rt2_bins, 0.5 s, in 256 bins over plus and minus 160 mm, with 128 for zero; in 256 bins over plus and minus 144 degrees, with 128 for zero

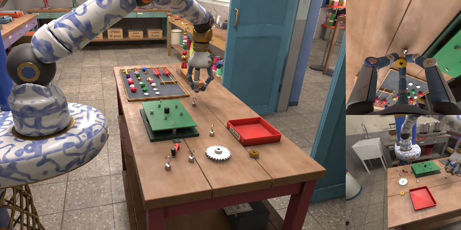R 589 208 929, -1 1 -100, -100 2 1, 21, tips 0 -21 147, 12 7 146, -19 8 146. Base. Camera 219 -740 1300, 25 87 -44, 96 -27 2

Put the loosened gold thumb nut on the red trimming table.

0 163 133 82 128 128 120 244 128 128 128 129 128 129 128 128 128 128 128 128
